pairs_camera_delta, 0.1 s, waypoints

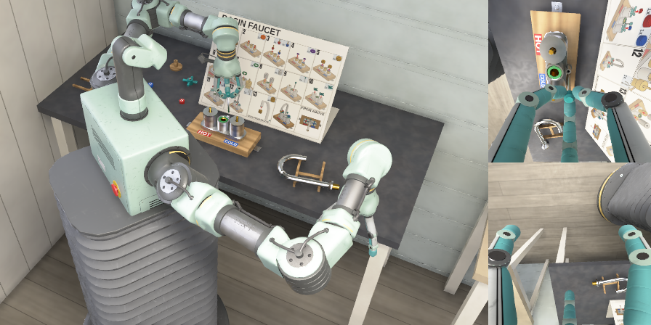R 261 160 1407, -4 71 71, -52 -62 59, 142, tips 0 -82 147, 71 41 147, -71 41 147. L -53 -231 1918, 1 71 71, -12 -70 70, 11, tips 0 13 146, 12 -7 146, -12 -7 146. Base. Camera 2205, 3 -71 -71

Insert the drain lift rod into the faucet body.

R: position x=-1 y=+0 z=+0 rotation rx=+0.0 ry=+0.1 rz=-0.1 thumb thumb_x=+0 thumb_y=+0 thumb_z=+0 | L: position x=-1 y=+11 z=+11 rotation rx=-0.1 ry=+0.4 rz=-0.4 grip=-11 thumb thumb_x=+0 thumb_y=-8 thumb_z=-4 index index_x=-11 index_y=+7 index_z=-7 middle middle_x=+10 middle_y=+5 middle_z=-6 | base forward=+1 left=+0 turn_left=-0.1
